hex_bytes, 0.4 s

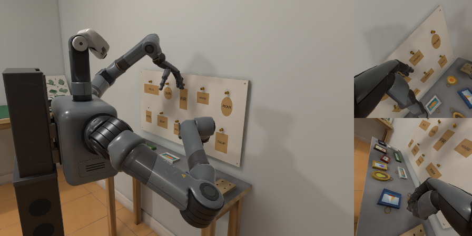R 87 443 973, 0 99 11, -6 -10 99, 0, tips 17 40 122, 24 53 124, 6 58 124, -14 43 56. L -24 161 1174, 0 100 0, -85 0 -53, 96, tips 17 13 122, 29 -106 123, 6 -107 125, -18 -107 121. Base. Camera 596, 1 26 96, 100 -2 0

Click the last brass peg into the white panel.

80B80B805800800800FFF8008008008008008008008008008008008007F6801801800800800000800800800800800800800800800800800800800800A78
